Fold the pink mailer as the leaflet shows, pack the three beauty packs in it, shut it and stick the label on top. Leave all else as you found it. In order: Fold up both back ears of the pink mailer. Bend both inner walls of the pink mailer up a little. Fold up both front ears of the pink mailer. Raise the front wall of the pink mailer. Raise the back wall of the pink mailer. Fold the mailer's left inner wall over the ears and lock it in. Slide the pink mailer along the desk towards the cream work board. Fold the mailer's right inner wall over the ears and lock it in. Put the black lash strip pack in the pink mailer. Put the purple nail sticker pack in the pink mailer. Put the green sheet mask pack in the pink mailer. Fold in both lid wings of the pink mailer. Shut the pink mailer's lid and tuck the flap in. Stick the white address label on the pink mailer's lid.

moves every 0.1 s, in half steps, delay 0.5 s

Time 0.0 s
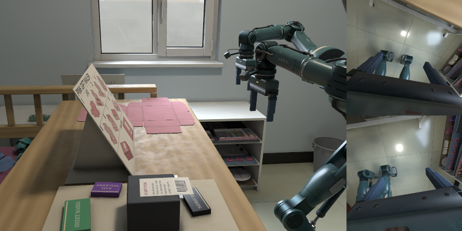C519 R582586615499600500477499597110e645527655 L577590516500600500476500597110e609545449

hold
R500494500 L500494500
R500482500e500482500 L500482500e500482500
R500464500e500464500 L500464500e500464500
R500452500e500456500 L500452500e500454500
R500450500e500456500 L500450500e500454500
R500452500e500456500 L500452500e500454500
R500456500e500456500 L500456500e500456500
R500462500e500458500 L500462500e500460500
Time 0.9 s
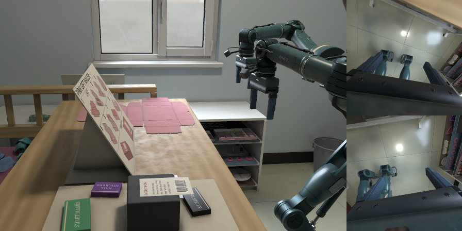C519 R582584615500600500477500597110e645525655 L577588516501600500477500597110e609543449

R500474500e497464501 L500474500e498468499
Re499482502 Le499484497
hold
hold
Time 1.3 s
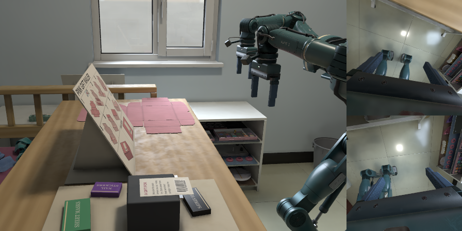C519 R582572615499600500477499597110e645516655 L577576516500600500476500597110e609533449

hold
hold
L513514464500500500492
L525530425500500500484
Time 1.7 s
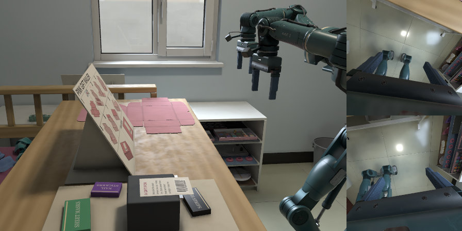C519 R582568615500600500477499597110e645508655 L577571516500600500477500597110e609526449

L530536410
L531534413500500500485
L533534414
L531534413500500500492e557514423
L529534412e561514430
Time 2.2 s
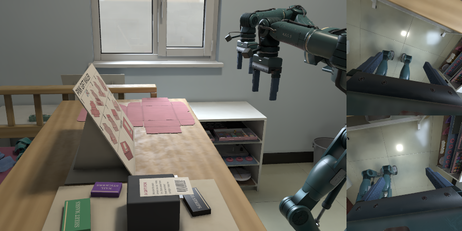C519 R581568615499600500477500597110e645509655 L578572513500600500477500597110e609527446

L530532415498500499492
L530534415
L528532420
L517520451500500500500
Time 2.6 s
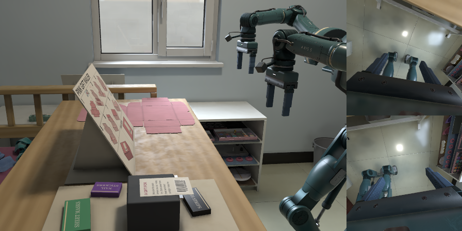C519 R581568615500600500477500597110e645509655 L585580494500600500477500597086e619533427

L506506483
hold
hold
hold
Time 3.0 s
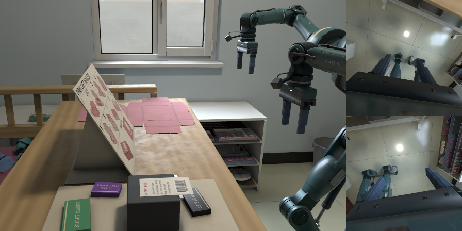C519 R582568615499600500477500597110e645509655 L591588475500600500476500597070e633537413

hold
hold
R500504500498502499500
R500510500496504500500e501516507
